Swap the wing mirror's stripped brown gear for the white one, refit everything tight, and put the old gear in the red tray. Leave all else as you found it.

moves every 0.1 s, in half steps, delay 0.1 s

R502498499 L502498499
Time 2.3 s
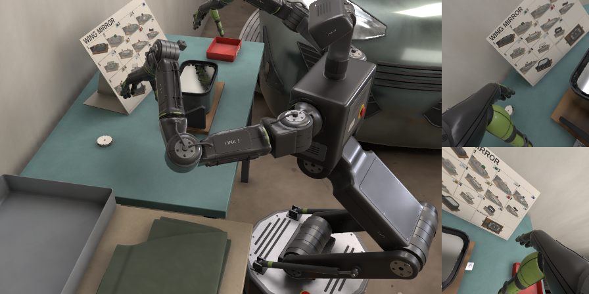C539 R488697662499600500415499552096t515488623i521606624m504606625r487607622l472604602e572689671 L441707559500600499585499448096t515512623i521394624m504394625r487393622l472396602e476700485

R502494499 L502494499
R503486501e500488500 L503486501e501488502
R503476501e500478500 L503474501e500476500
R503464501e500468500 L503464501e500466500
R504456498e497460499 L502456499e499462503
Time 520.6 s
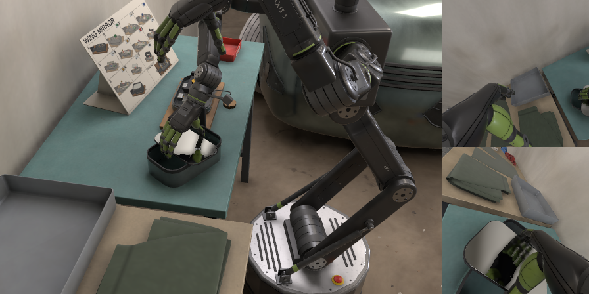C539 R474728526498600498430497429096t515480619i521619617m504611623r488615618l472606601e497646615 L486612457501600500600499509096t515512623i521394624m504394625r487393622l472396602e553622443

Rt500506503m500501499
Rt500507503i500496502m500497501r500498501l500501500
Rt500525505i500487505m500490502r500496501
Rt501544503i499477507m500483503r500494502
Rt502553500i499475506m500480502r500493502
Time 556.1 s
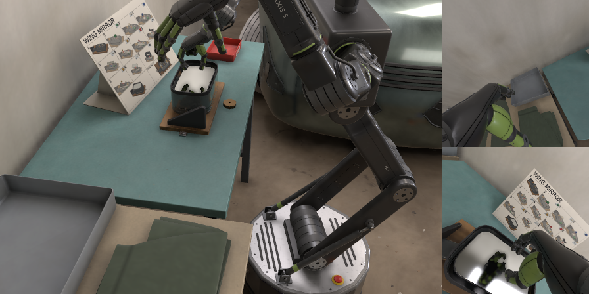C539 R477708612501600501402501517040t515520624i524574626m507574626r490540566l478539559e528650680 L486612458501600500600499509096t515512623i521394624m504394625r487393622l472396602e553622443

R508498499
hold
hold
Rt500498500i500503500m500501500
Rt500485501i500518499m500510500r500500504l501499502
Rt499466497i499537492m499526497r498510529l501498514
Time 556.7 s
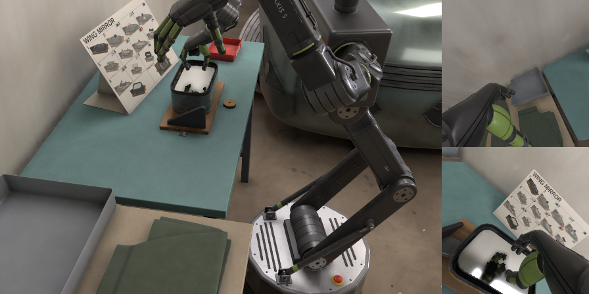C539 R478708612500600500402500518042t515519625i524576626m507575626r490540566l478539559e529651680 L486612458501600500600499509096t515512623i521394624m504394625r487393622l472396602e553622443

Rt499454487i498546484m498543489r496544547l497520540
Rt500459481i497533486m498540486r496579536l492562539
Ri498520488r499574512l489584509
Rm499515491l491565486
Rr502518492l498530480
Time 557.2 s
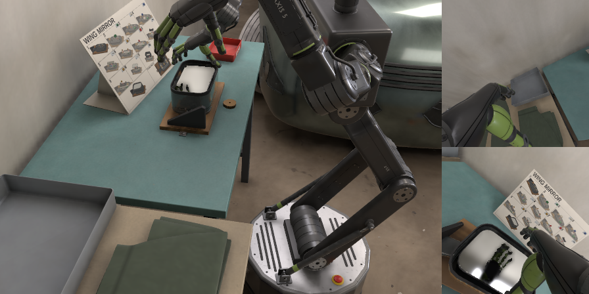C539 R478708612500600500402500517096t515465608i521627609m505624612r487617612l470608598e529651680 L486612458501600500600499509096t515512623i521394624m504394625r487393622l472396602e553622443

Ri500502499r501511494l501508491
R501508502l502503496
R501526502
R501536502
R498538501
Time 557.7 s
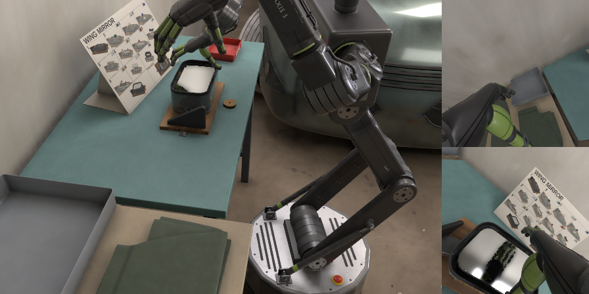C539 R478711612500600500402500518096t515464607i521630607m504630608r488631604l470624584e529652680 L486612457501600500600499509096t515512623i521394624m504394625r487393622l472396602e553622443

R498534501t500505505i500494505m500495504r500495505l502495506
R503528501
R504518500i500494505m500495504r500494505
R503506501t500503502i500494504m500496504r500494505l501495505
Rt500498498i500499501m500496504r500494504l501495505
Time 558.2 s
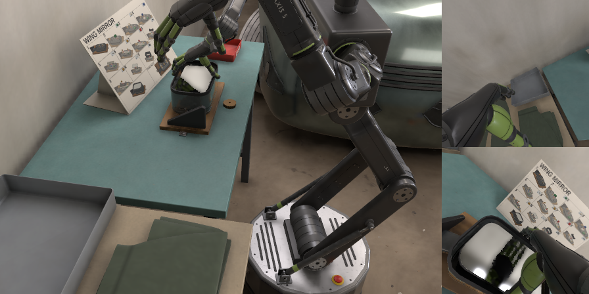C539 R478719612500600500402500517096t515467610i521625612m504625612r488625610l471619590e528655680 L486612458501600500600499509096t515512623i521394624m504394625r487393622l472396602e553622443

Rm500495504r500494504l500495505
Rt500501501i500498501m500499500r500498501l500498502
Rt501514509i500491504m500497500r500498501
Rt501527514i500484507m500494501r500496502
R503502501t502537515i500480508m500490503r500494503
